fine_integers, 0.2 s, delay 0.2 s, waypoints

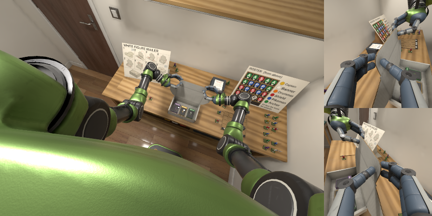R 622 -94 256, 48 83 -30, 87 -41 26, 10, tips 0 -15 145, 12 13 147, -12 12 147. L 623 94 256, 48 -82 -30, -87 -41 -27, 8, tips 0 13 146, 12 -13 147, -12 -13 147. Base. Head 22 67. Camera 89 22 999, 36 15 -92, 37 -93 0
62200,-9431,25572,-17559,-13667,-15143,1027,0,-1481,14505,1152,1297,14669,-1151,1216,14668,62259,9380,25646,17611,-13709,15190,848,0,1304,14554,1152,-1258,14676,-1152,-1252,14667,0,0,0,3842,11680

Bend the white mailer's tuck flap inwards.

62189,-9462,25568,-17528,-13722,-15256,265,0,-1081,14556,1152,1121,14640,-1151,586,14672,62245,9396,25650,17569,-13740,15225,319,0,1096,14551,1152,-985,14685,-1151,-621,14671,48,69,5,3782,11644
